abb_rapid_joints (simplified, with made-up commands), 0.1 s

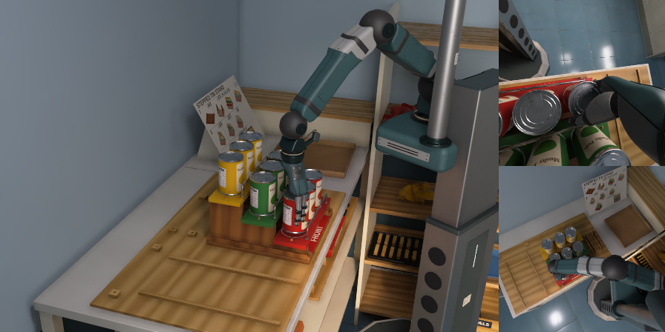R joints -79 47 91 43 -78, 185 503 173, 56 -24 -80, -74 30 -60, 86, tips 18 30 127, 23 128 112, 4 134 118. Torso joints 805. Base. Camera -896 1641 969, 68 -61 -41, -67 -75 1
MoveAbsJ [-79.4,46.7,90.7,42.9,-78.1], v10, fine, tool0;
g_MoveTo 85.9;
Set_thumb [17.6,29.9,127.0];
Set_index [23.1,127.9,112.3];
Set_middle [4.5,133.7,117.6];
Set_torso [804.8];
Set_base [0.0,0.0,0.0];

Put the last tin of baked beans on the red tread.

MoveAbsJ [-79.4,47.7,90.8,41.8,-78.2], v80, fine, tool0;
g_MoveTo 71.0;
Set_thumb [20.6,58.4,118.5];
Set_index [22.1,115.9,119.5];
Set_middle [4.5,133.8,117.6];
